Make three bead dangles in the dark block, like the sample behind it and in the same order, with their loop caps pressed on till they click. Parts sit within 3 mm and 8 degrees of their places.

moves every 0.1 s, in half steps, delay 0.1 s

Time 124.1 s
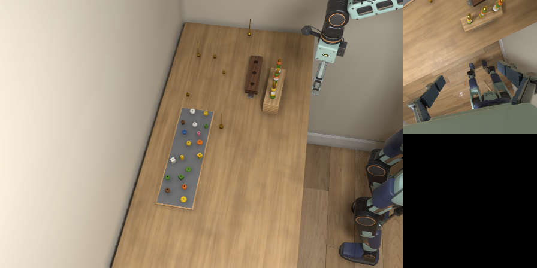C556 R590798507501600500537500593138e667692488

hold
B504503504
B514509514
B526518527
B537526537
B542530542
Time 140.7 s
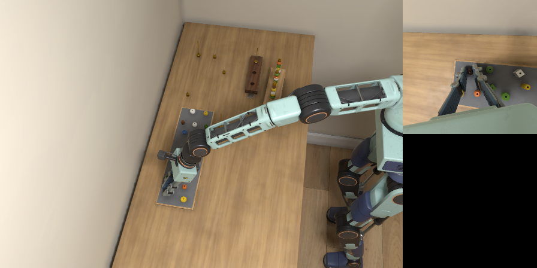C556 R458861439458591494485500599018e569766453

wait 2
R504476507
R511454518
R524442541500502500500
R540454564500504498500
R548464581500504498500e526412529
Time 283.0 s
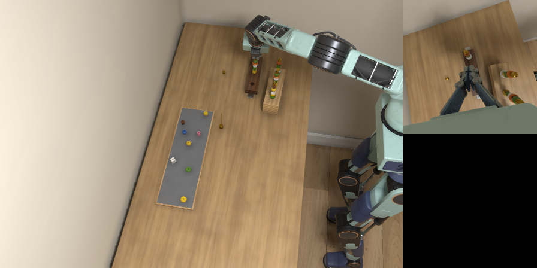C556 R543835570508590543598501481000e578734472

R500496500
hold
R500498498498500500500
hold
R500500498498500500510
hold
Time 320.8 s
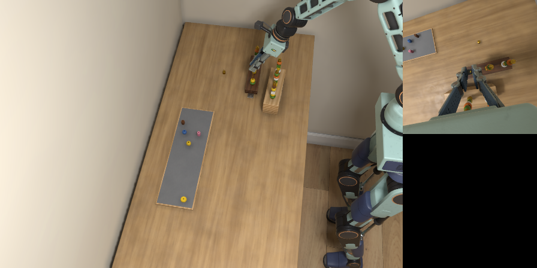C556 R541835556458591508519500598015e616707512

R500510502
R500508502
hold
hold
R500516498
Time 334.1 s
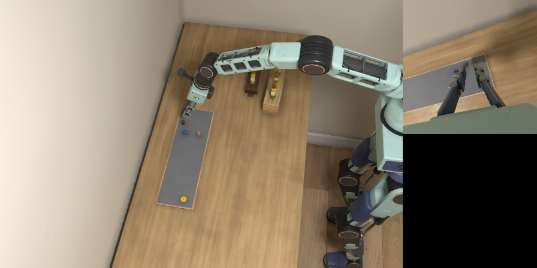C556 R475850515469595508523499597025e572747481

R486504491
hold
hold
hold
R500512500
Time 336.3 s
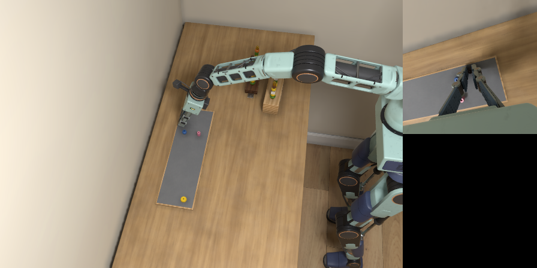C556 R471861512467594507520500598013e569755482

R537444524
R561450539
R578460551
R587468555
R593472560
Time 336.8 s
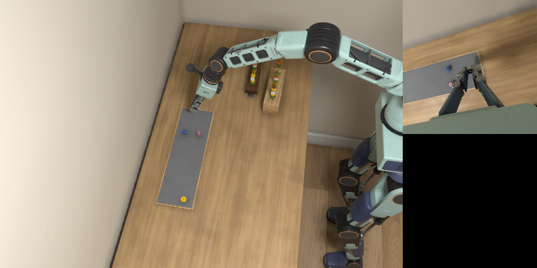C556 R486848521466594507520500598013e576738485

R593472560e548438527
R591472560e548446527
R590474558501500498500e551448533
R593474560e554452536
R590474558
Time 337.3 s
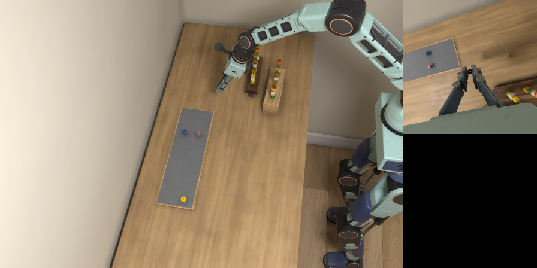C556 R511840537466594507520500598013e591720494

R593472560
R590474558
R583478554
R571484547
R552490535
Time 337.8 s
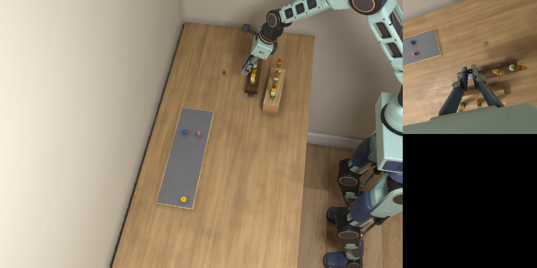C556 R535833552466594507520500598013e606710503

R534496521
R515498511
hold
R500500500
hold
hold
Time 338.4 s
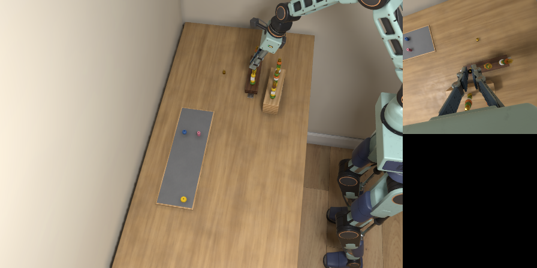C556 R541832556466594507520500598013e611707506

R500504500
R500510500
R501512498
R501512498
R500510500
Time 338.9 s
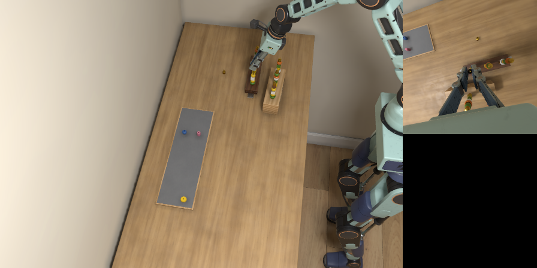C556 R541834556467594507520500598013e611708507

R498508500
R498508500
R500508500
R502508500
R502510500
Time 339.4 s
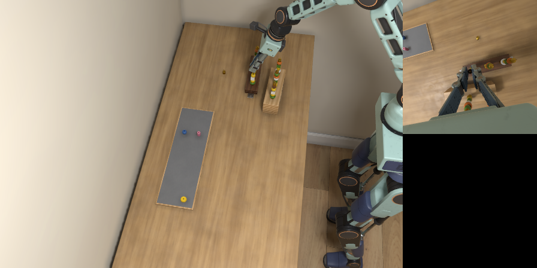C556 R541837556467594507520500598013e610709508

R500510500
R500510500
R500508500
R500510500
R500510500
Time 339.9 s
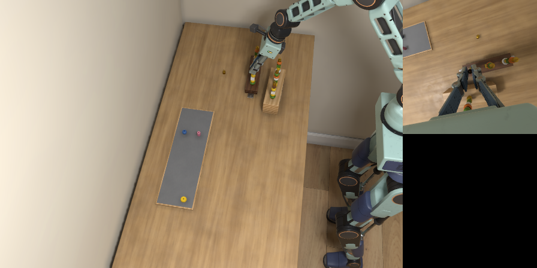C556 R541839556467594507520500598013e609710509

R500510500
R500510500
R500510500
R500506500
R500502500
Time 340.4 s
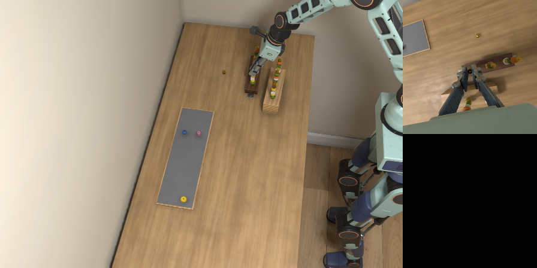C556 R541842556467594507520500598013e608711510

hold
hold
R500500500500500500508
hold
hold
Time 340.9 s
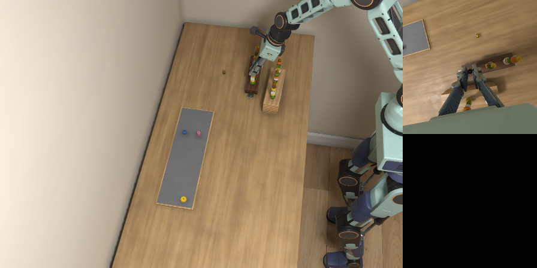C556 R541842556467594507520500598017e608712511

hold
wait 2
R498476500
R495452503500502500500
R482442512500506498500
R467454525499512496500
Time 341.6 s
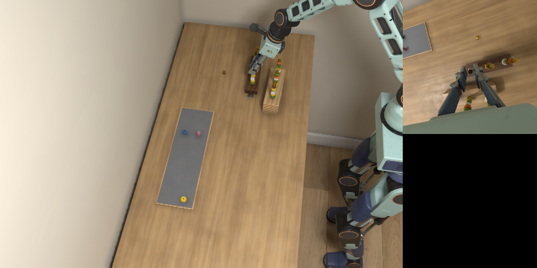C556 R540837556466594507521500598021e609709508

R445488538499518494500
R433526545499524494500
R426554551499526494500
R430566550499526494500
R437564546497524497500
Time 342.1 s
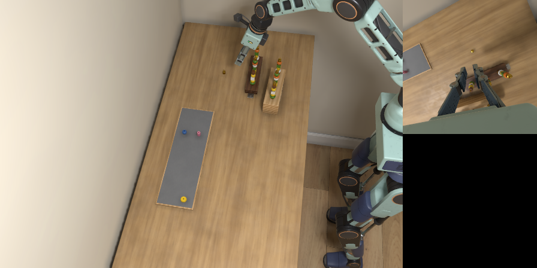C556 R526837566473596511537500593021e596720507

R446556540498520499500
R460542530500514500500
R473526517500508500500
R487510507
R497504505502502501500
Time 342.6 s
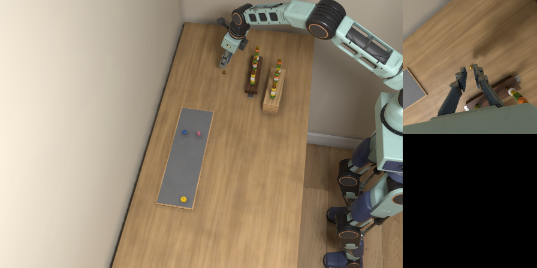C556 R513850575479597513552500586021e583740512

hold
hold
R498512500
R499526502
R499536502
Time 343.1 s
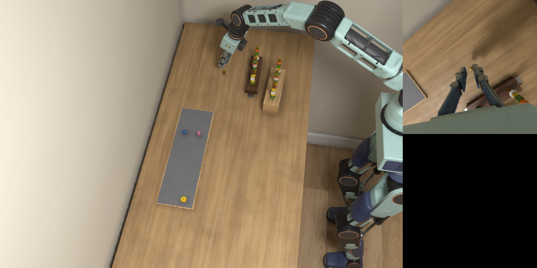C556 R513851576478597514552500585021e582742512

R500538502
R500530500
R500520498
R498508499
R500502500
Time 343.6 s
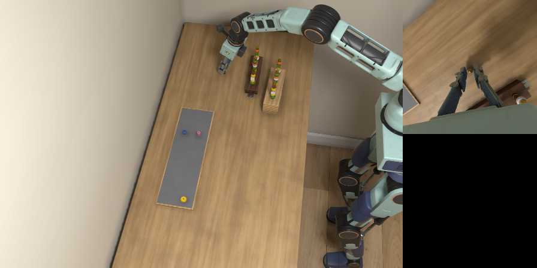C556 R513859576478597514553500585021e581746513

hold
hold
R500500500500500500479
hold
hold
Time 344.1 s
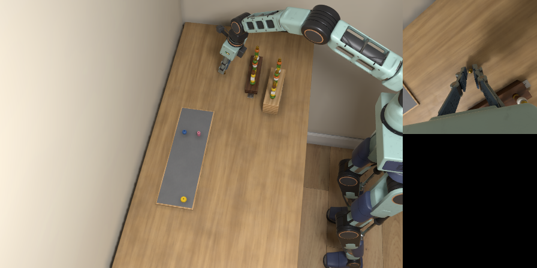C556 R513860576478597514552500585014e581746513

hold
hold
hold
hold
hold
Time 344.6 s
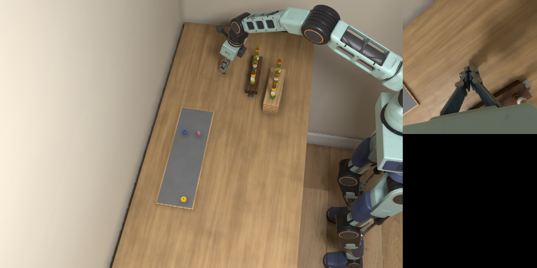C556 R513860576478597514552500585000e581747513

R505476497498506500500e498486484
R510454491498514500500e502468473
R519448485500524500500
R527454483500532498500
R530462480500536498500
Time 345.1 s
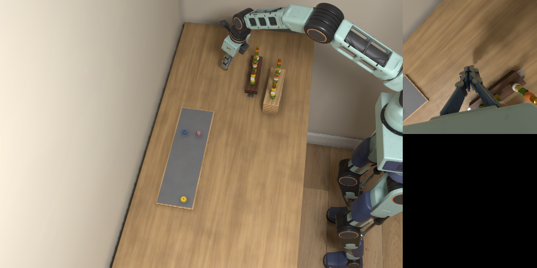C556 R516851574480597516563500577000e582741508

R530468478500538498500
R532470478500538500500
R530470478500538500500
R532472478500538498500
R532472478500538498500
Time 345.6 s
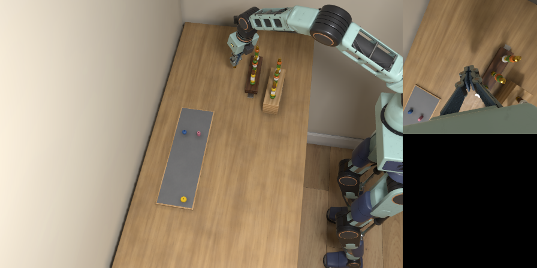C556 R524842568486596522586501550000e582731496

R530472478500538498500
R532470478500538498500
R532472480500538498500
R530470480500538500500
R530474480500538500500
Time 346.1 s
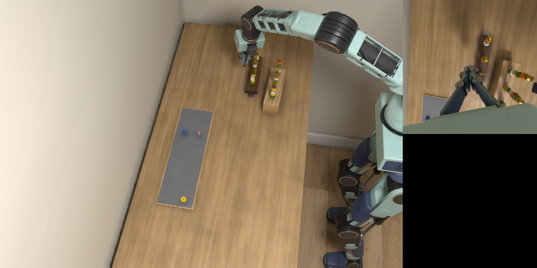C556 R533834563496597525599500517000e583726484

R532478478500538498500
R528488479500534498500
R522496482500528500500
R518502488498522500500
R511502493500514500500
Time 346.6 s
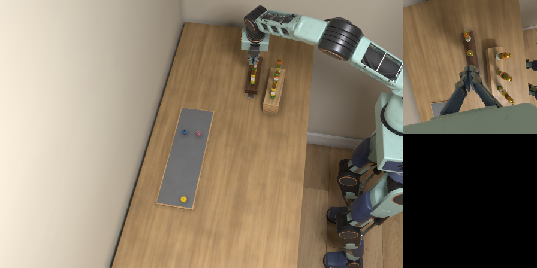C556 R540830557503597526599500485000e584725475

R505502497500506498500
hold
hold
hold
R500502500
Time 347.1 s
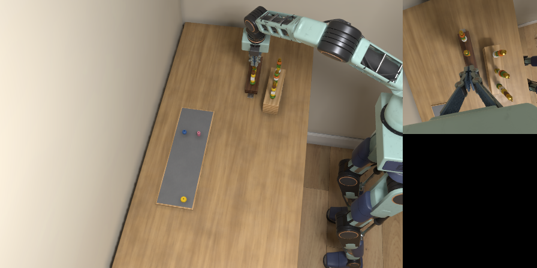C556 R541830557505597525598500481000e584725474

R500506498
R500508498
R498508499
R498508499
R500508500
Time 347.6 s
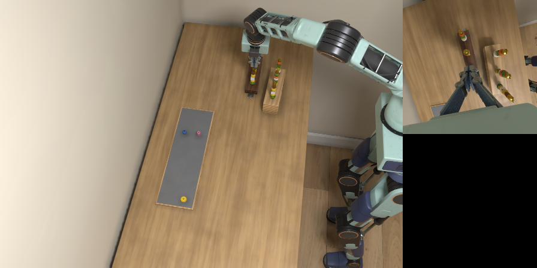C556 R541832556505597525598499481000e583726474

R500508500
R500508500
R500508500
R500508500
R500508500
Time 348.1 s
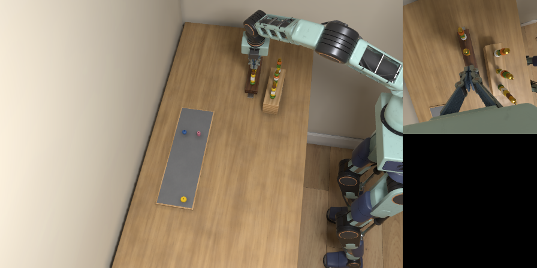C556 R541834556505597525598500481000e582727475

hold
R500500500
hold
hold
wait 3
R500506500
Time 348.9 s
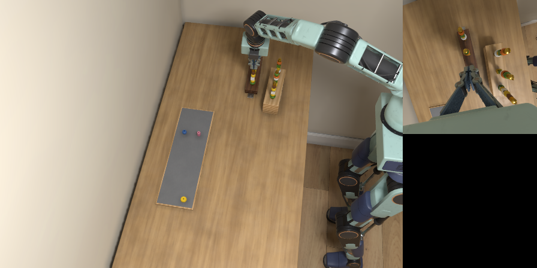C556 R541834556505597525598500481000e582727475

R500510500
R502516500
R502522500
R501526498
R501530498
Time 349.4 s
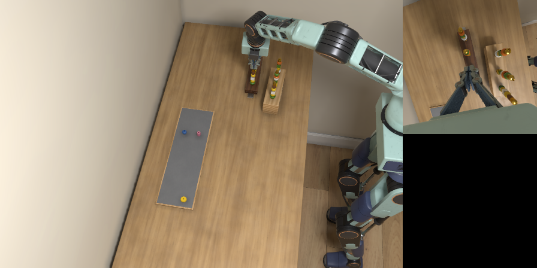C556 R541835557504596526598501481000e582727475

R501532498
hold
hold
hold
R501512496
R501500496
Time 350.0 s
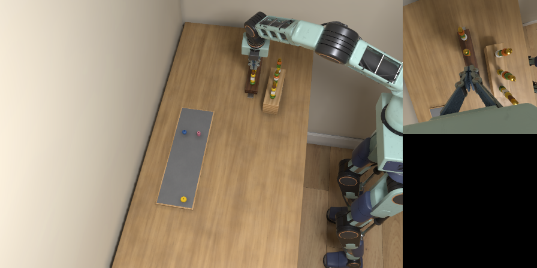C556 R541835557504596526598501481000e582728475

R500498498
hold
hold
hold
R500500500498500500510
hold
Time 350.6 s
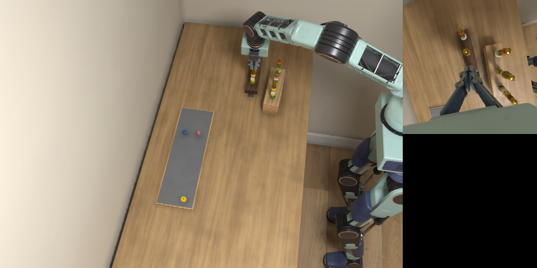C556 R541835556505597526598500481000e582727475

hold
hold
hold
hold
R503480497
R507458494500500500534
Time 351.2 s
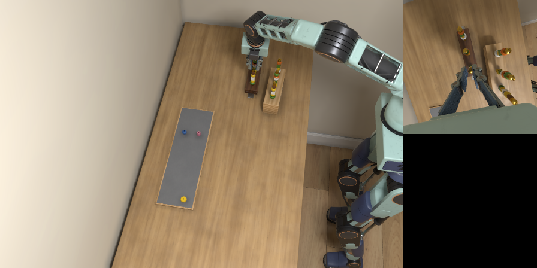C556 R541835556505597525598499481016e582727475

R519436487
R532428480
R546430468
R556440460502502500500
R556452460
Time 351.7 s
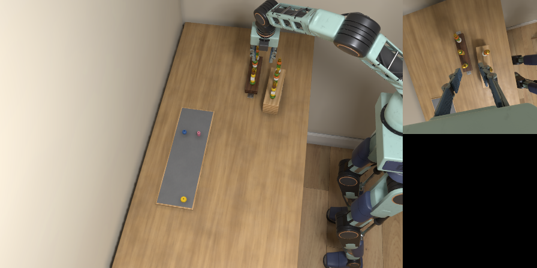C556 R549818551504597525598500481050e592716470

R550464467500500500500
R536478477
R523486484
R511494493
hold
